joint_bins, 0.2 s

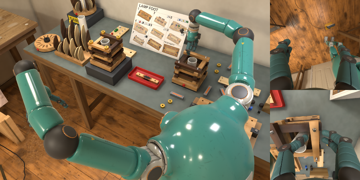R joints 107 76 -98 67 110 -86 77, 540 -443 179, -1 0 -100, 40 -92 0, 36, tips 0 -27 145, 12 27 146, -12 26 146. L joints -6 137 19 77 135 -95 93, 401 457 358, 0 -1 -100, 0 -100 1, 126, tips 0 75 145, 12 -74 147, -12 -74 147. Torso joints 472. Base. Camera -316 449 1112, 60 -34 -73, -53 -84 -5

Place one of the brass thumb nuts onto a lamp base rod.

135 128 132 121 128 116 125 73 128 128 128 128 128 128 128 128 128 128 128 128 128 128 128 128 255 128 128 128 128 128 128 128 128 128 128 128 128 128
